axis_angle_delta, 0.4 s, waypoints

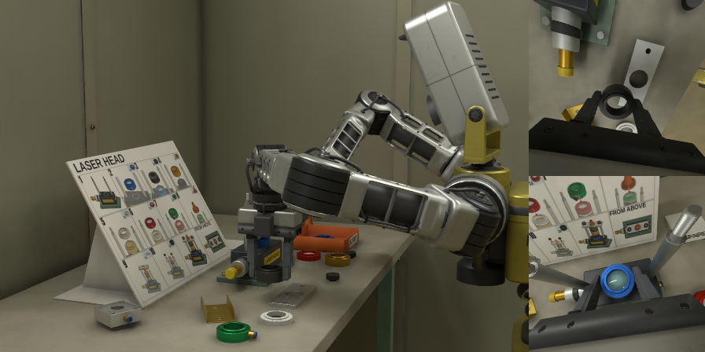R 492 11 79, 71 -1 -71, -1 -100 0, 55. L 403 183 57, 0 -1 -100, -100 1 0, 55. Base. Camera -50 1498 441, 33 -93 -14, -94 -33 0

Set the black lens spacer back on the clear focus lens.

right position: 0.0 0.0 0.0; rotation: -0.99 0.09 -0.13 0.1; gripper: 7.0
left position: 0.0 0.0 0.1; rotation: 0.55 0.57 -0.61 0.9; gripper: 4.5
base: 0.0 0.0 0.0
